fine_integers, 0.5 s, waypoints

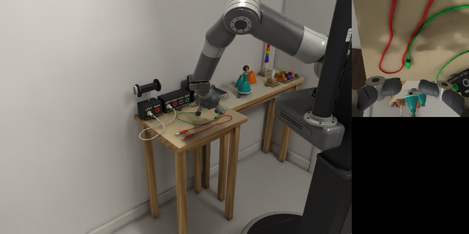R 515 244 71, 46 -45 -77, 81 57 15, 24, tips 0 -25 158, 30 121 160, 0 22 160, -30 125 156. Camera -629 768 703, 85 -24 -47, -29 -96 -4
51532,24359,7050,11922,21542,-2367,2416,0,-2500,15760,3034,12101,16029,0,2246,15980,-3034,12518,15638

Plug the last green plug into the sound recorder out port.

51696,23987,6031,11939,21576,-2382,2435,0,-2487,15765,3034,12458,15760,0,2206,15922,-3034,12528,15612
